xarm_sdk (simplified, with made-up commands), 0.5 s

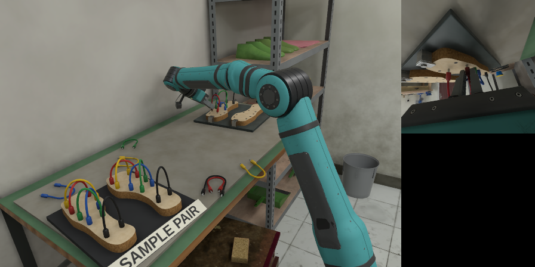R 790 -392 68, -29 -67 -69, 92 -40 0, 11. Camera 47 670 490, 56 -73 -39, -81 -58 -6
arm.set_servo_cartesian([790.5, -391.7, 67.5, -179.9, 46.7, 66.4])
arm.set_gripper_position(86)

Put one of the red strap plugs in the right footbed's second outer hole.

arm.set_servo_cartesian([791.1, -391.2, 64.9, -179.9, 46.3, 66.5])
arm.set_gripper_position(70)
